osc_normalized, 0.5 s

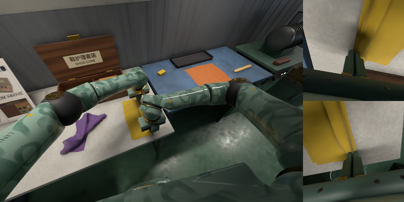R 369 -65 822, 0 0 -100, 17 -99 0, 3. L 583 -28 824, 24 4 -97, -17 98 0, 3. Base. Head -12 52. Camera 146 -16 1349, 60 -13 -79, -21 -98 0

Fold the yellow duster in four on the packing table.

[0.010, -0.064, 0.019, 0.005, 0.004, 0.005, 0.72, 0.016, -0.061, 0.008, 0.013, 0.007, -0.004, 0.71, 0.000, 0.000, 0.000, 0.000, 0.000]
